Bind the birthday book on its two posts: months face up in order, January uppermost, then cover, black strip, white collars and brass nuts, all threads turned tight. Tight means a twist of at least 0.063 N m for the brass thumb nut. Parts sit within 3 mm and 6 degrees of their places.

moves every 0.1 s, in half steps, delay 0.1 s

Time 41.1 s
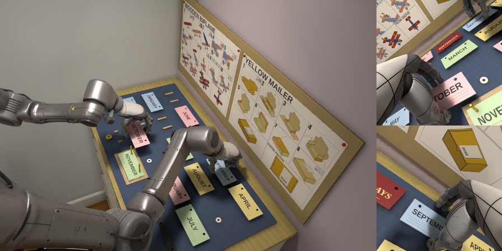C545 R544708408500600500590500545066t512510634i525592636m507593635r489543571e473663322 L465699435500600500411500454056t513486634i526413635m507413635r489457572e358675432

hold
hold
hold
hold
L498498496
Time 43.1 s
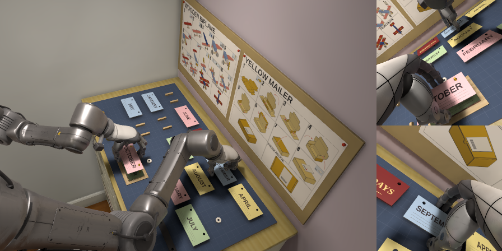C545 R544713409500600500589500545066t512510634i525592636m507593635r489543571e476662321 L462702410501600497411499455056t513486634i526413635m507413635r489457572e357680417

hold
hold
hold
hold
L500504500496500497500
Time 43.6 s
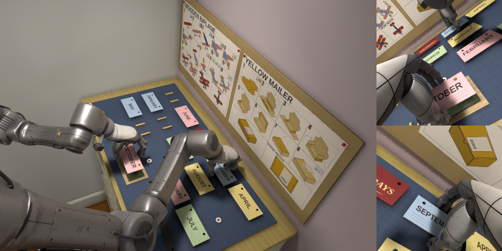C545 R544713409500600500589500545066t512510634i525592636m507593635r489543571e476662321 L462702410501600497411499455056t513486634i526413635m507413635r489457572e357680417

L498510501496498496500
L497520499496498497500
L497530499
L497534499
L497532499
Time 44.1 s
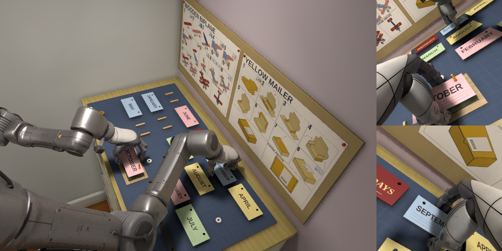C545 R544713409500600500589500545066t512510634i525592636m507593635r489543571e476662321 L462709410502600494411500454056t513486634i526413635m507413635r489457572e354680416

L497522499
L497512499
hold
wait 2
Lt500503500i500496500m500496500
Lt499505500i500495500m500494500
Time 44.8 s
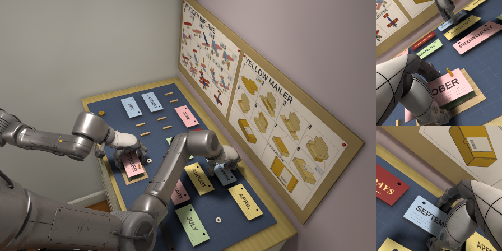C545 R544713409500600500589500545066t512510634i525592636m507593635r489543571e476662321 L462712410503600494411500454056t513486634i526413635m507413635r489457572e353681416

Lm500495500
hold
hold
hold
L499492498
L499480498e508496512
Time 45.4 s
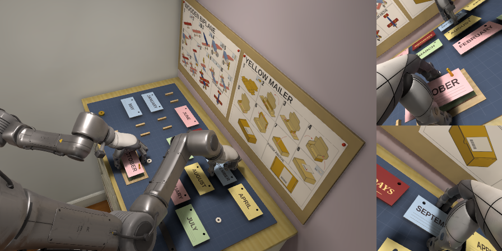C545 R544713409500600500589500545066t512510634i525592636m507593635r489543571e476662321 L462711410503600494411500454066t512490634i526408635m507408635r489457572e353681415

L500462500
L498444501
L499440498
L499454498
L497470499
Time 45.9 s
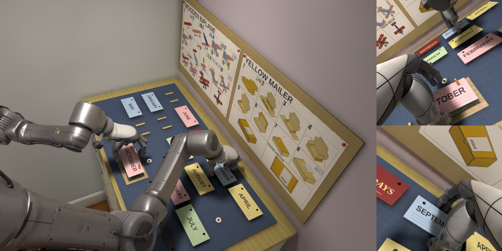C545 R544713409500600500589500545066t512510634i525592636m507593635r489543571e475662321 L462698410503600494411500454066t512491634i526408635m507408635r489457572e357680417

L492484497500502504500
L486492494499502512500
L480494492500502518500
L480494492500502518500
L485494492500502513500
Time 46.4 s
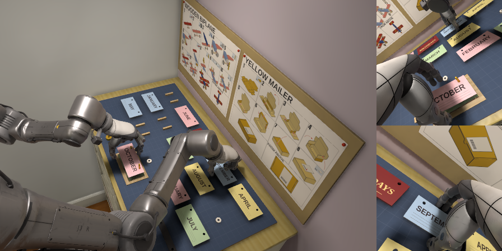C545 R544713409500600500589500545066t512510634i525592636m507593635r489543571e475662321 L458697408492600494411491455066t512491634i526408635m507408635r489457572e361679417

L490494494500500509500
L494496496
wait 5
L498500501
hold
hold
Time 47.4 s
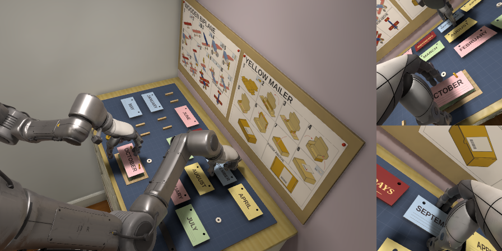C545 R544713409500600500589500545066t512510634i525592636m507593635r489543571e476662321 L457696408489599494412487455066t512491634i526408635m507408635r489457572e362679417

L497498499
hold
L496502504
L489508514
L488514520
L489520519
L491522513
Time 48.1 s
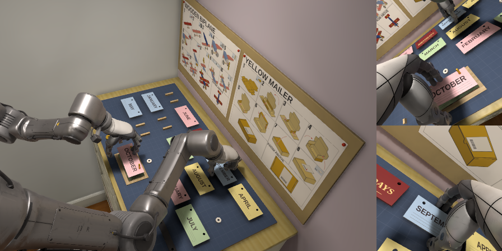C545 R544713409500600500589500545066t512510634i525592636m507593635r489543571e476662321 L455699411488599494412487455066t512491634i526408635m507408635r489457572e359679419

L494518505
L497512499
L499508498
hold
hold
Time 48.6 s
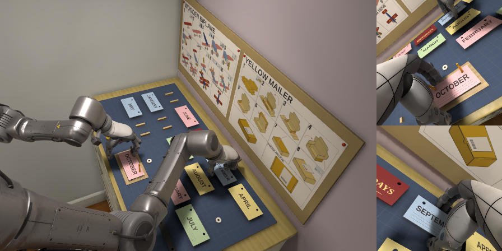C545 R544713409500600500589500545066t512510634i525592636m507593635r489543571e476662321 L455703412488599494412487455066t512491634i526408635m507408635r489457572e357679419

hold
L497504499
L497508499e500498509
L499506498
L499504498
hold
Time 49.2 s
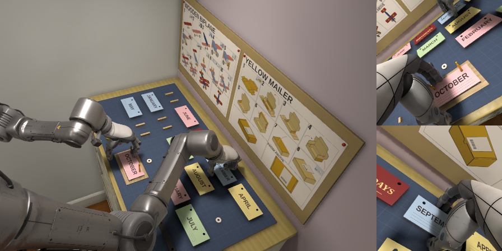C545 R544713409500600500589500545066t512510634i525592636m507593635r489543571e476662321 L455704412489599494412487455066t512491634i526408635m507408635r489457572e356679420

hold
hold
L498504501
L498506501
L497508499
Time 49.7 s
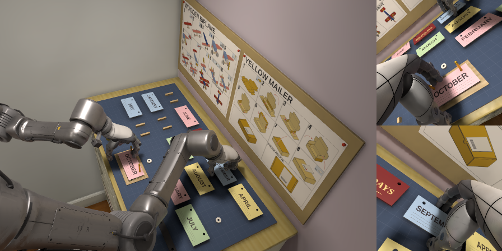C545 R544713409500600500589500545066t512510634i525592636m507593635r489543571e476662321 L455705412488599494412487455066t512491634i526408635m507408635r489457572e356679420

L499506498
hold
hold
hold
L497502499
L497506499
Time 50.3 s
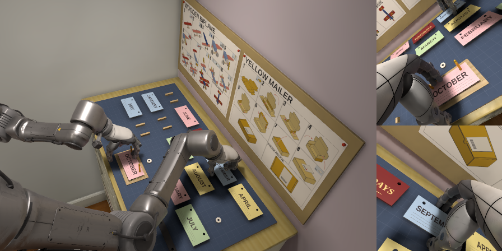C545 R544713409500600500589500545066t512510634i525592636m507593635r489543571e476662321 L455707412489599494412487455066t512491634i526408635m507408635r489457572e355679419

L497508499
L497506499
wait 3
L499498498
L499496498
L499498498
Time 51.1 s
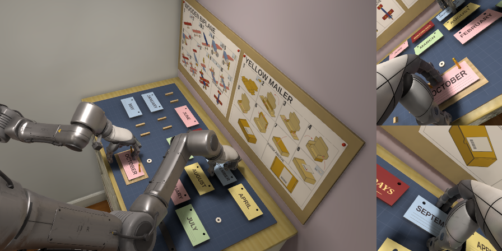C545 R544713409500600500589500545066t512510634i525592636m507593635r489543571e476662321 L455708412489599494412487455066t512491634i526408635m507408635r489457572e355680419

L497502499
hold
hold
hold
Rt500503500i500497500m500496500
Rt501504500i500495500m500495500
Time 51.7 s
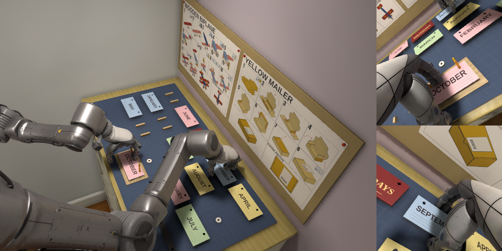C545 R544713409500600500589500545063t512511634i525590636m507591635r489543571e476662321 L455708412489599494412487455066t512491634i526408635m507408635r489457572e355680419

Rt501504500m500495500
Rt500504500i500499500m500498500r500500499
Rt500501500i500499500m500499500r501500500
Rt500501500i500499500m500499500
Rt500503500i500497500m500498500r500501498 L499492498
L500480500
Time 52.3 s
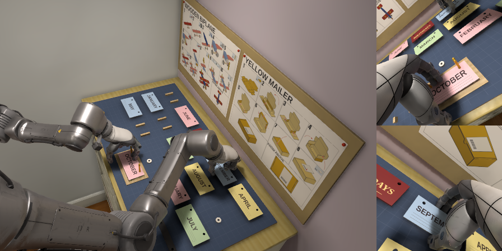C545 R544713409500600500589500545056t513515634i525587636m507587635r490543571e476662321 L455708412489599494412487455066t512491634i526408635m507408635r489457572e355680419

R499494498m500498500r500500497 L501462502
R497490499m500498500r500500498 L503440505
R493482499 L511422512
R485474501t500501500 L521412523502500499500
R474470502r500500501 L534416537
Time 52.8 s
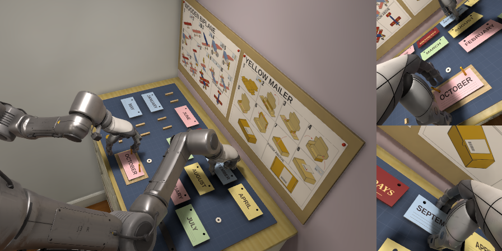C545 R543710409500600500589500545054t513515634i525586636m507586636r489544568e475663321 L456694414489599494411487455066t512491634i526408635m507408635r489457572e363678422

R462470504 L547428553501500497500e567472545
R450470507 L557450565503500496500
R440472510r500500501e487510500 L562472574503500496500
R434476511e498504492 L566490577502500495500
R433480509e498504492 L566502577504500494500
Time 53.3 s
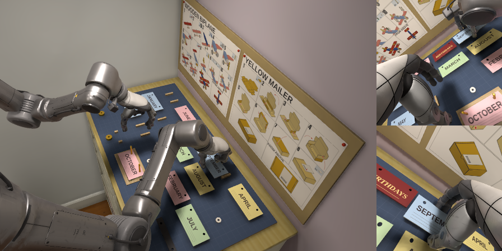C545 R531703411500600500589500545054t513515634i525585636m507585636r489544569e472665318 L471681431491599495411490455066t512491634i526408635m507408635r489457572e378671433

R432482507t500501500 L567514576504500494500
R430484508r500500501e482510505 L565524575504500494500
R429486511499500503500e498502501 L564530573
R431488510e499500503 L561536572504500494500
R433490509e499500503 L563540571
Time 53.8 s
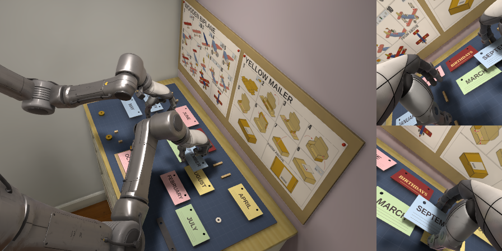C545 R511698413500600500589500545055t513515634i525585636m507585636r489544570e469668317 L490687453494600497411494455066t512491634i526408635m507408635r489457572e387663441

R431492510e504496503 L560544570504500494500
R431492510e497500508 L559548569503500492500
R431494510e500498509 L557552565
R428496509e501496511 L553552561504500494500
R430496508e491500513 L547550553
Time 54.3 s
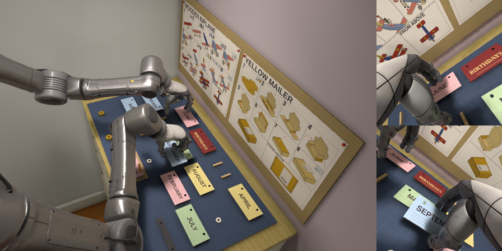C545 R493697416500600500589500545055t513515634i525585636m507585636r489544570e469668318 L507700471498600498410497456066t512491634i526408635m507408635r489457572e398655443

R433498509 L533544539504500496500
R438500506 L519532524
R445502506 L507520510
R455504505 L501508502
R469506505
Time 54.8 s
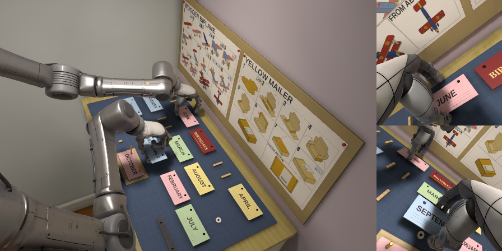C545 R479697418499600500589501545055t513515634i525585636m507585636r489544570e462670321 L512707478499600500410499456066t512491634i526408635m507408635r489457572e405651442

R483508502
R491506500
hold
hold
hold
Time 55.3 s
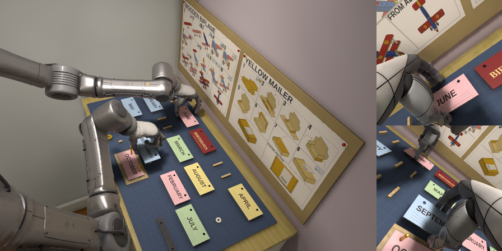C545 R475699419499600500589501545055t513515634i525585636m507585636r489544570e460671322 L512708478500600500410500456066t512491634i526408635m507408635r489457572e405651442

hold
hold
L498496496
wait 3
R492498493
R482498487
R467498479 L497496499
R455498473498500501500e487510487
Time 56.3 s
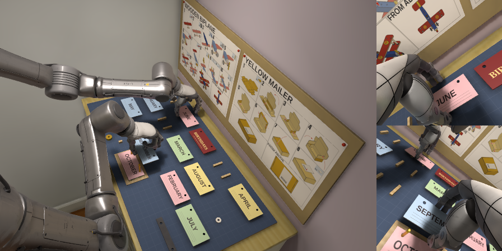C545 R471699416499600500589501545055t513515634i525585636m507585636r489544570e458672320 L512707478500600500410500456066t512491634i526408635m507408635r489457572e405651442

R450502472e486512485
R454504472
R467506479
R478506487
R487506493
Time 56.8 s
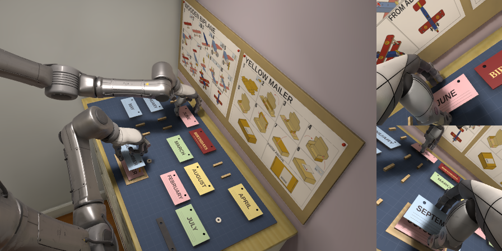C545 R462700410499600499589501545055t513515634i525585636m507585636r489544570e454675316 L512707478500600500410500456066t512491634i526408635m507408635r489457572e405652443

R496508497
R499510498
R499510498
hold
hold
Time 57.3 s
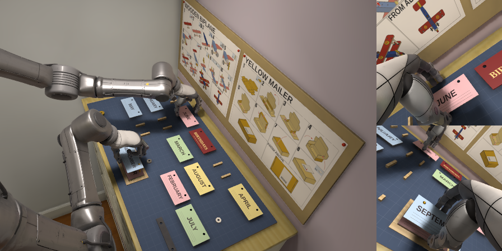C545 R462703410499600499589502545055t513515634i525585636m507585636r489544570e453676315 L512707478500600500410500456066t512491634i526408635m507408635r489457572e405652443

hold
R499504498
R499512498
R499522498
R499526498
R499528498
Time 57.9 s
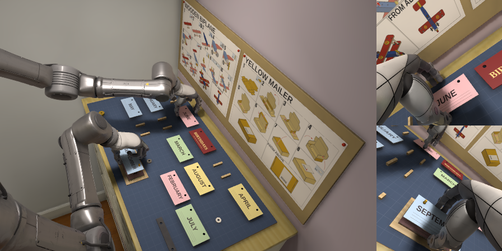C545 R462707411499600499589502545055t513515634i525585636m507585636r489544570e452676314 L512707478500600500410500456066t512491634i526408635m507408635r489457572e405652443

R499528498
R498520496
R498510496
hold
R499500498
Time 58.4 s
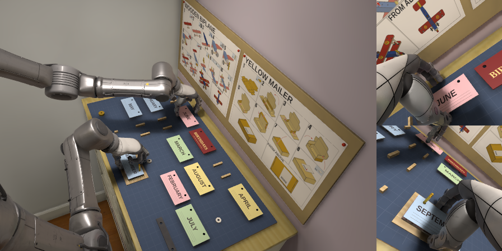C545 R462712410499600499589502545055t513515634i525586636m507585636r489544570e451677313 L512707478500600500410500456066t512491634i526408635m507408635r489457572e405652443

R499500498e510496502
hold
hold
Rt500501500m500499500
Ri500499500m500499500
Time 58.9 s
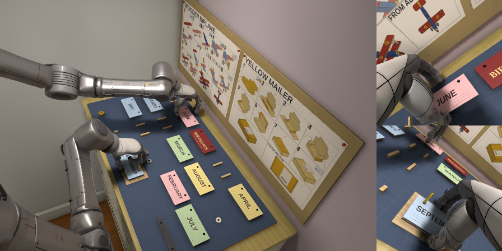C545 R462712410499600499589502545055t513515634i525585636m507585635r489544570e452676313 L512707478500600500410500456066t512491634i526408635m507408635r489457572e405652443

Rt500499500i500501500m500501500
hold
Rt500499500i500502500m500502500
R499496498t500499500i500502500m500502500
R501486497t499497500i500504500m500504500
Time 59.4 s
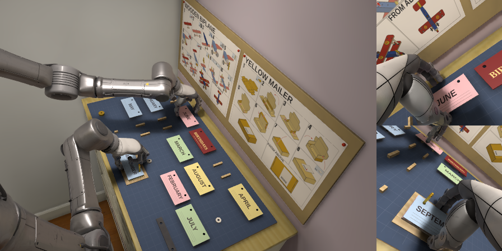C545 R462712410499600499589502545057t512514634i525586636m507587635r489544570e452676313 L512707478500600500410500456066t512491634i526408635m507408635r489457572e405652443

R505470497t499496500i500506500m500506500
R520450495i500504500m500504500r500500501
R538436490
R564440486
R588454480e558476486
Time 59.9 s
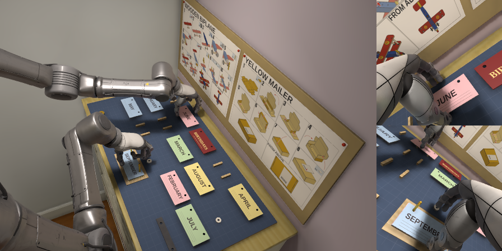C545 R470699409498600499589502545066t512510634i526592636m507592635r489544571e457674313 L512707478500600500410500456066t512491634i526408635m507408635r489457572e405652443

R605474476e563474475
R608490475501500497500e558476469
R608504475e550478466
R606512476e546476468
R605522476502500499500e541476470
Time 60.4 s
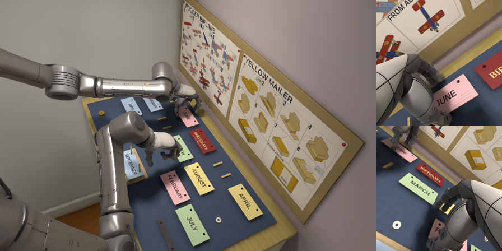C545 R499698403499600499589501545066t512510634i526592636m507592635r489544571e472668306 L512707478500600500410500456066t512491634i526408635m507408635r489457572e404652443

R602528476e536478473
R594530477e530480480
R578532481e525484487
R552528487
R531522491
